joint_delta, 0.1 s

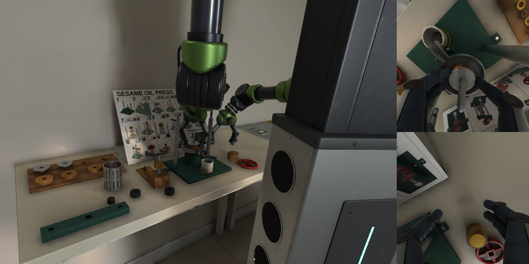R joints -19 18 59 41 -65 86, 558 8 877, 14 2 -99, 10 -100 0, 76, tips 0 -47 146, 12 46 147, -12 46 147. L joints -20 -3 92 -40 -91 -87, 442 164 916, 0 -1 -100, 29 96 0, 41, tips 0 29 145, 12 -29 147, -12 -28 147. Torso joints 816. Base. Camera -403 313 1242, 93 -18 -31, -17 -98 8

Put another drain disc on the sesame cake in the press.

R500500500500500500501t500500500i500501500m500501500 L500500500500500500502t500502500i500498500m500498500 B500500500
